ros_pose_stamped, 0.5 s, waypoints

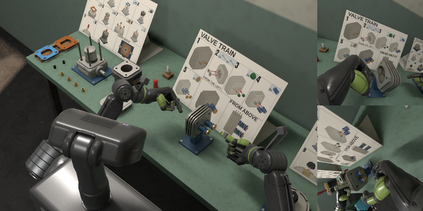R 532 -33 151, -1 100 -5, 50 -4 -87, 40, tips 14 9 116, 15 84 116, 6 44 74, -10 40 66, -21 39 60. L 544 168 133, 13 -82 -56, -99 -16 1, 0, tips 21 -44 80, 18 -46 123, 6 -44 74, -10 -40 66, -22 -39 60. Base. Camera -231 -403 1127, 53 46 -71, 65 -76 0
right_pose: {position: {x: 0.5322, y: -0.0326, z: 0.1509}, orientation: {x: -0.700, y: -0.190, z: -0.174, w: 0.666}}
right_gripper: {position: 0.0399}
right_thumb: {thumb_x: 0.0143, thumb_y: 0.0091, thumb_z: 0.1156}
right_index: {index_x: 0.0150, index_y: 0.0845, index_z: 0.1163}
right_middle: {middle_x: 0.0061, middle_y: 0.0435, middle_z: 0.0740}
right_ring: {ring_x: -0.0098, ring_y: 0.0400, ring_z: 0.0660}
right_little: {little_x: -0.0210, little_y: 0.0390, little_z: 0.0596}
left_pose: {position: {x: 0.5441, y: 0.1677, z: 0.1328}, orientation: {x: 0.674, y: -0.571, z: 0.355, w: 0.305}}
left_gripper: {position: 0.0000}
left_thumb: {thumb_x: 0.0214, thumb_y: -0.0439, thumb_z: 0.0803}
left_index: {index_x: 0.0176, index_y: -0.0458, index_z: 0.1234}
left_middle: {middle_x: 0.0061, middle_y: -0.0438, middle_z: 0.0743}
left_ring: {ring_x: -0.0099, ring_y: -0.0400, ring_z: 0.0664}
left_little: {little_x: -0.0219, little_y: -0.0388, little_z: 0.0599}
base: {forward: 0.0000, left: 0.0000, turn_left: 0.000}

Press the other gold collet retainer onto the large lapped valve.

right_pose: {position: {x: 0.5305, y: -0.0416, z: 0.1588}, orientation: {x: -0.699, y: -0.191, z: -0.174, w: 0.667}}
right_gripper: {position: 0.0397}
right_thumb: {thumb_x: 0.0157, thumb_y: 0.0093, thumb_z: 0.1154}
right_index: {index_x: 0.0149, index_y: 0.0846, index_z: 0.1161}
right_middle: {middle_x: 0.0061, middle_y: 0.0435, middle_z: 0.0741}
right_ring: {ring_x: -0.0099, ring_y: 0.0401, ring_z: 0.0660}
right_little: {little_x: -0.0207, little_y: 0.0389, little_z: 0.0596}
left_pose: {position: {x: 0.5467, y: 0.1970, z: 0.1596}, orientation: {x: 0.674, y: -0.571, z: 0.355, w: 0.305}}
left_thumb: {thumb_x: 0.0214, thumb_y: -0.0440, thumb_z: 0.0804}
left_index: {index_x: 0.0168, index_y: -0.0483, index_z: 0.1243}
left_middle: {middle_x: 0.0061, middle_y: -0.0438, middle_z: 0.0742}
left_ring: {ring_x: -0.0099, ring_y: -0.0402, ring_z: 0.0665}
left_little: {little_x: -0.0220, little_y: -0.0386, little_z: 0.0603}
